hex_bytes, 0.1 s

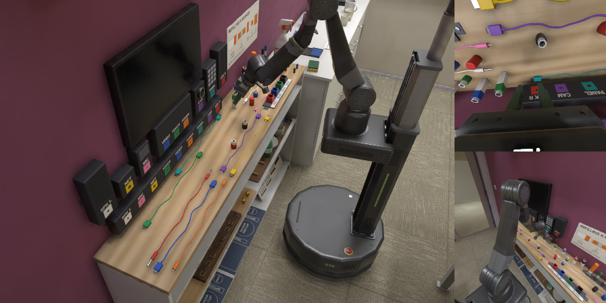R 47 990 1454, -38 91 18, -42 0 -91, 30. Base. Camera 1113, 0 67 74, 100 0 0

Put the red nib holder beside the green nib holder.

8679177F0800800800BA4800800800
